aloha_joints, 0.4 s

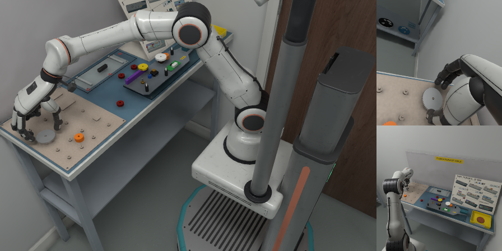R joints -28 29 83 20 48 -68, 635 413 40, 1 1 -100, 44 90 1, 65, tips 21 23 177, 34 109 178, 8 109 178, -14 57 94, -30 56 84. Torso joints 384. Base. Camera -232 810 872, 40 -59 -70, -83 -56 0
[-0.484, 0.497, 1.442, 0.353, 0.842, -1.191, 0.48, 0.021, 0.023, 0.177, 0.034, 0.109, 0.178, 0.008, 0.109, 0.178, -0.014, 0.057, 0.094, -0.030, 0.056, 0.084, 0.384, 0.000, 0.000, 0.000]

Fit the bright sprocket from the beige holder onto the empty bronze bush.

[-0.484, 0.513, 1.468, 0.394, 0.799, -1.215, 0.47, 0.021, 0.023, 0.176, 0.033, 0.108, 0.178, 0.008, 0.109, 0.178, -0.014, 0.057, 0.094, -0.030, 0.055, 0.083, 0.384, 0.000, 0.000, 0.000]
